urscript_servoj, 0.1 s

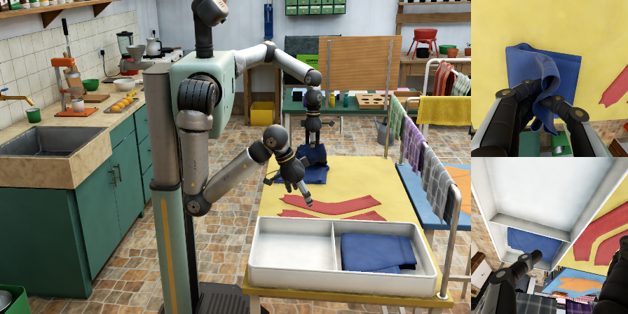R joints -7 6 3 144 21 -114 -129, 422 -283 194, 42 2 -91, -33 94 -13, 106, tips 0 -21 144, 23 103 128, 0 103 129, -23 104 128. L joints 101 69 -119 112 -66 3 -138, 442 349 127, 0 -14 -99, 0 -99 14, 0, tips 0 -8 136, 23 -15 147, 0 -20 152, -23 -16 147. Torso joints 797. Base. Camera 424 -1585 869, -16 91 -37, 99 16 -4
servoj([-0.1203, 0.1109, 0.0582, 2.5112, 0.3604, -1.9842, -2.2552]) # right
rq_move(41) # right
set_thumb([0.000, -0.021, 0.144]) # right
set_index([0.023, 0.103, 0.128]) # right
set_middle([0.000, 0.103, 0.129]) # right
set_ring([-0.023, 0.104, 0.128]) # right
servoj([1.7678, 1.1960, -2.0741, 1.9634, -1.1535, 0.0440, -2.4008]) # left
rq_move(255) # left
set_thumb([0.000, -0.008, 0.136]) # left
set_index([0.023, -0.015, 0.147]) # left
set_middle([0.000, -0.020, 0.152]) # left
set_ring([-0.023, -0.016, 0.147]) # left
set_torso([0.797])
set_base([0.000, 0.000, 0.0000])

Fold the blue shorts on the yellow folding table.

rq_move(40) # right
set_thumb([0.000, -0.022, 0.144]) # right
set_index([0.023, 0.102, 0.129]) # right
set_middle([0.000, 0.105, 0.127]) # right
set_ring([-0.023, 0.103, 0.129]) # right
servoj([1.7674, 1.1752, -2.0746, 1.9715, -1.1661, 0.0236, -2.3730]) # left
set_thumb([0.000, -0.022, 0.125]) # left
set_middle([0.000, 0.016, 0.136]) # left
set_ring([-0.023, -0.015, 0.147]) # left
